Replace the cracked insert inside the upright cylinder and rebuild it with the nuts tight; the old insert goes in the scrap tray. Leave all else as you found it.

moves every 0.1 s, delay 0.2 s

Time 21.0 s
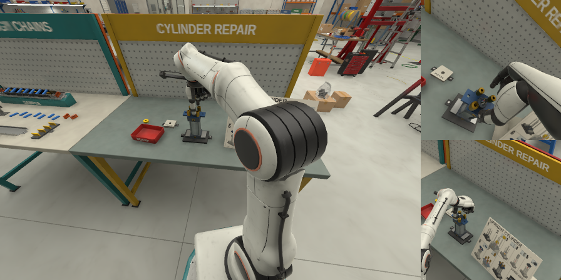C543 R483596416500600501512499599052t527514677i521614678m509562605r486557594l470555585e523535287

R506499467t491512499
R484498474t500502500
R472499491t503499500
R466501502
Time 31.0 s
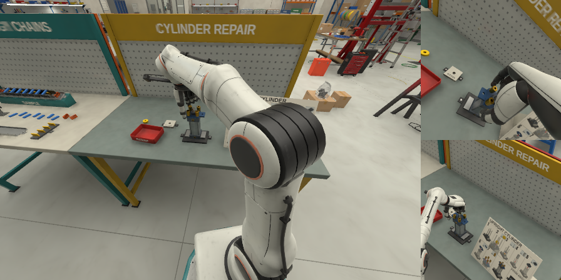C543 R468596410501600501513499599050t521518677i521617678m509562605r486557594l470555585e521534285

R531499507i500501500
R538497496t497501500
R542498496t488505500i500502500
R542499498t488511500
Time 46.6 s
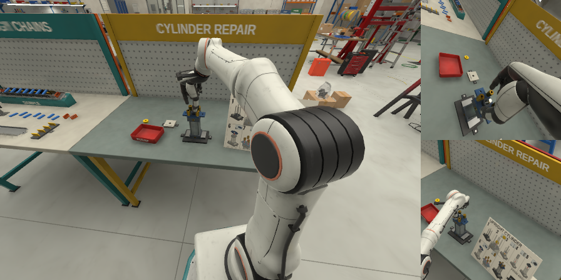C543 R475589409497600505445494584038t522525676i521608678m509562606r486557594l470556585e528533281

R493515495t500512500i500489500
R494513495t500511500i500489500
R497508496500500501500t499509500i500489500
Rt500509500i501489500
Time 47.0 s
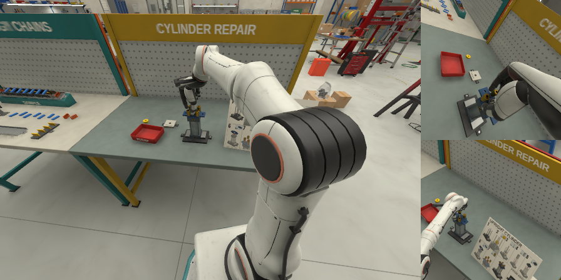C543 R473595408497600505445494584022t522537676i521598678m509562605r486557594l470556585e528533280

Rt500509500i501490500
Rt500502499i500496499m500500499r500500499l500500499
Rt500499500i500499500m500501500r499500500
Rt500503499i500495499m500500499r500500499
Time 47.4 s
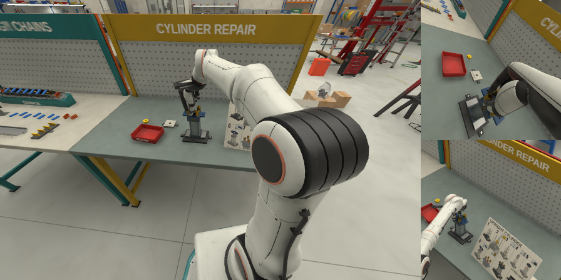C543 R472596407496600505445494584005t522547676i522586678m509562605r486557594l470556585e528533280

Rt501511497i502488497m500500496r500500496l501501497
Rt502518495i503482494l501501496
R501497499t501516495m500500495r500500496
R501488499t501516495i502484494m500500495r500500496l501501496
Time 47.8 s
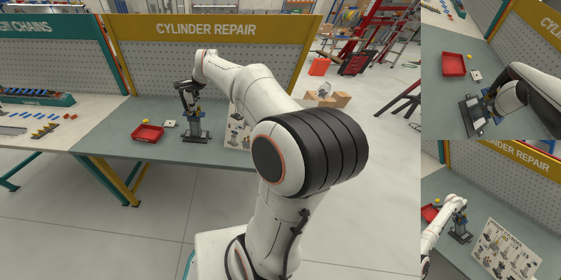C543 R472596407496600505445494584004t522548676i523584678m509562603r486557591l470556583e528533280

R501479499r500500496
R499480496500502500500m500500496r500501496l501501497
R497488493500505500500m500500496r500501496l500501497
R494503488500509500500
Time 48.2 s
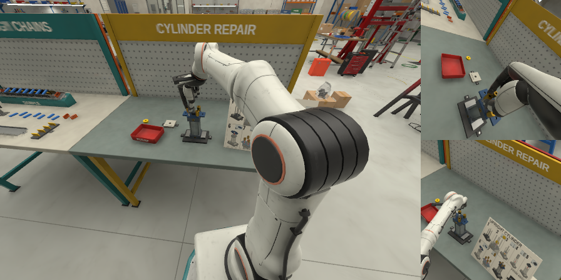C543 R472590407496600505446494584003t522549676i522583677m509562598r486557586l470557578e528533280

R491516482500513500500m500500496r500501496l500501497
R488527478500516500500m500500496l500501497
R488532476500518499500
R488536476500518499500m500501497r499502498
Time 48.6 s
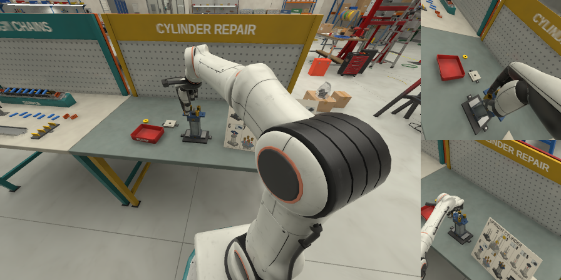C543 R469594401497600505460494591003t522549676i522583677m509563593r486558582l469559574e529532275

R487538476500518499500
R487542476500518499500
R488545477500518500500
R489547479500516500500
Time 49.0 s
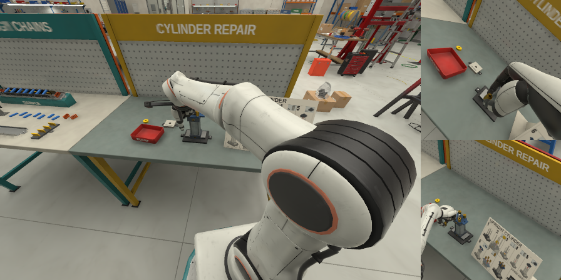C543 R463613390499600506490494599003t522549676i522583677m510564589r486560580l469559573e529531270

R490547482500514500500
R494541488500509499500
R497534493500505500500
R500522497
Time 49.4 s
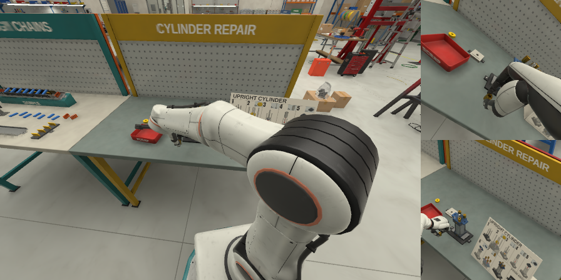C543 R459631383501600507509493599003t522549676i522583677m510564589r486560580l469559573e526532272

R501514499499500500500
R501505500
hold
hold
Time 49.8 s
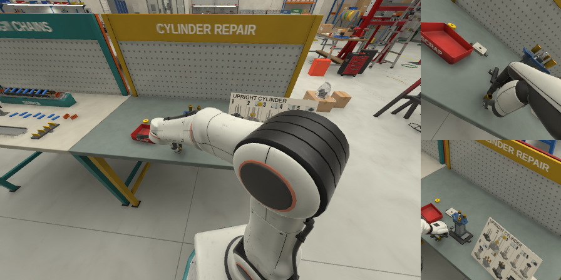C543 R458640382501600506512494599003t522549676i522583677m510564589r486560580l469559573e522533276

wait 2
R501500500t500508498i501492498
R501501500t500499500i500499500
Ri500501500
R501500499t500498500i500501500
Rt500498500i500502500
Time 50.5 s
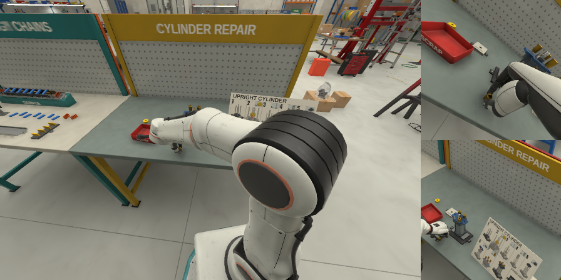C543 R458640382501600506512494599004t522548676i522584678m510564589r486560580l469559573e522533276

Rt500497500i499502500
Rt500491500i499511499m500498504r500500504l501498503
Rt500486501i499515500m500496506r500498505l501497505
Rt500482500i500519500m499499510r500496507l501497508
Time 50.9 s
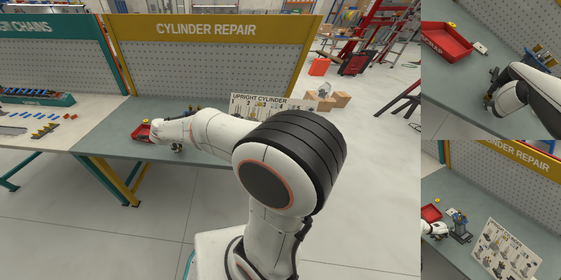C543 R458641382501600506512494599008t522545676i522586678m510564589r486560580l469559573e522533276

Rt500487501i500513501m499500506r500498508
Rm500501508l500499505
Rt500497500m500500506r500501505
Ri500501500m500501505r500500503l500500503
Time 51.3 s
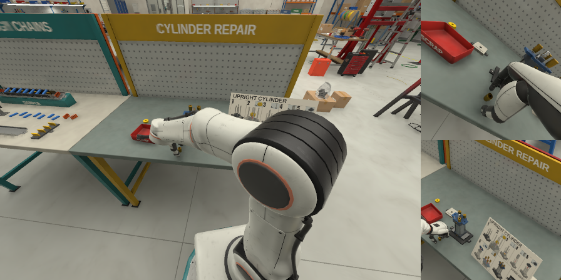C543 R458641382501600506512494599035t522528676i522605678m509561599r486556588l470556580e522533276

R501497500r500500503l501500502
R501486500m500500501
R502472500m500500501
R502459500
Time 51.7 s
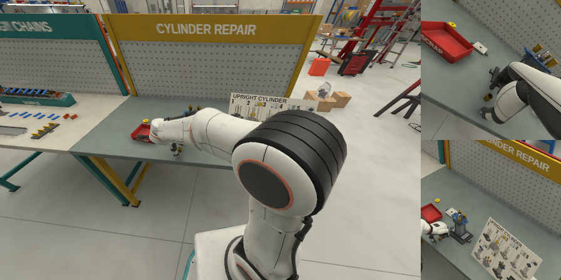C543 R458640382501600506512494599039t522525676i521608678m509562605r486557593l469555584e522533276

R503451502500499500500
R505447504500497500500
R507446507499496500500
R510447511499495500500
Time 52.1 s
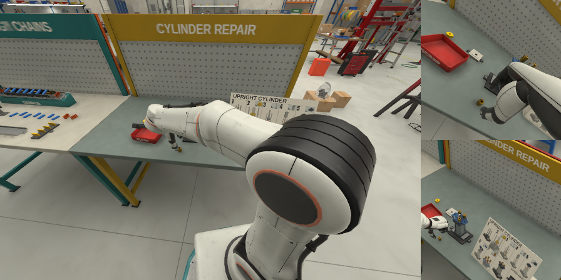C543 R458624382501600507511493599039t522525676i522608678m509562605r486557594l470555584e526532272

R513448515500493500500
R517451520500489500500
R521457525500486500500
R526466530500484500500
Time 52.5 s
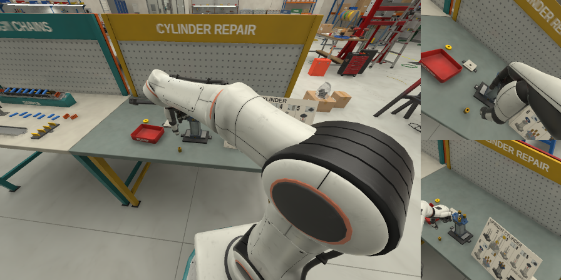C543 R462601387500600506503494600039t522525676i522608678m509562605r486557594l470555584e530531268

R529475533500483500500
R530485535501482501500
R531494535501481501500
R530502534501482501500
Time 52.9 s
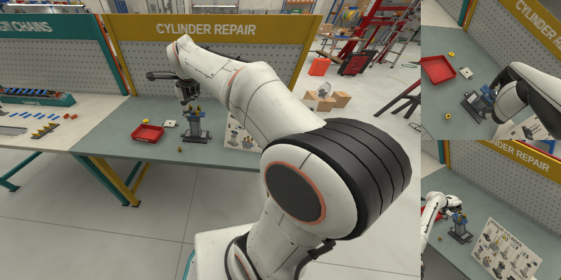C543 R472586400499600505479495598039t522525676i522608678m509562605r486557594l470555584e529531272

R527508532501484500500
R522512526501487500500
R514512516501491501500
R508507507501495501500
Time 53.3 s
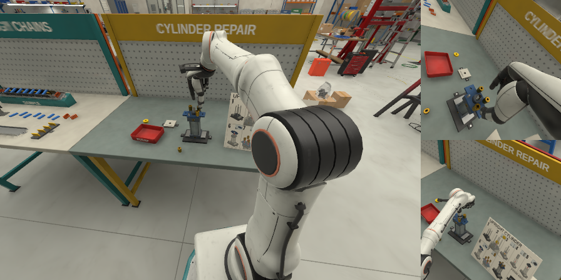C543 R484586415498600505453495588039t522525676i522608678m509562605r486557594l470555584e529534284

hold
hold
hold
hold
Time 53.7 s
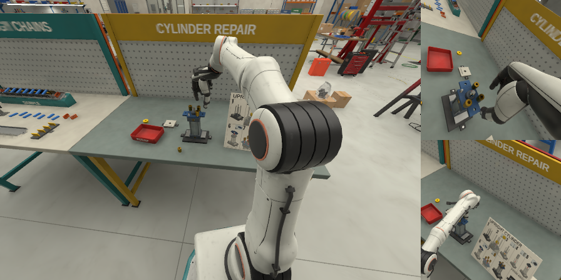C543 R488589419496600505445494584039t522525676i522608678m509562605r486557594l470555584e529535289

hold
R497506496t500503500i500497500
R494513494500500499500t500509500i500491500
R493515494t500512500i500488500
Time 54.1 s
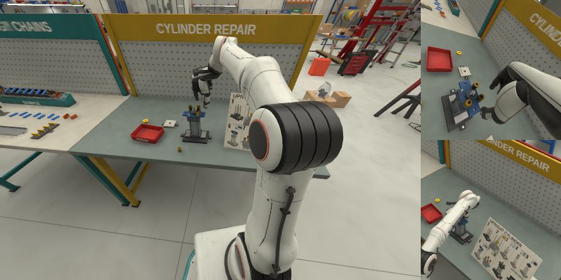C543 R488590419496600505446494584039t522525676i522608678m509562605r486557594l470555584e529535289

R495512495t500511500i500487500
R497507496t500510500i500487500
Rt500509500i501487500
R501499499t500509500i500494500
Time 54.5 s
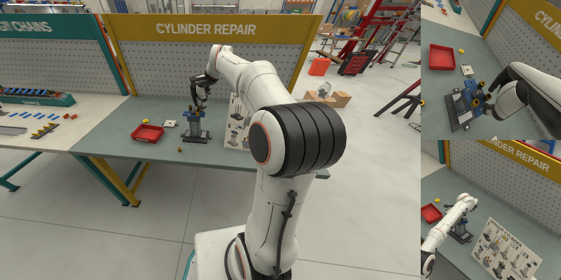C543 R485596417497600505445494584020t522537676i522595678m509562605r486557594l470555584e529534287

Rt500502500i500498499
Rt500503499i501493498m500500499r500500499l500500499
Rt501509497i502486496m500499495r500500496l500501497
Rt501516495i503481494l501501496
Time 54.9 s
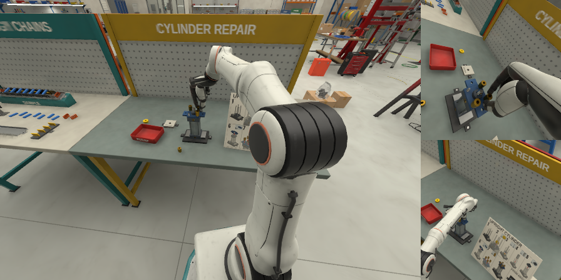C543 R485596417497600505445494584007t522545676i522585678m509562606r486557594l470555584e529534287

Rt501515495i503482494m500500495r500500496l501501496
R501497498m500500495r500500496l501501496
R501489498t502514496r500500496
R501479498500501500500m500500496r500501496l500501497
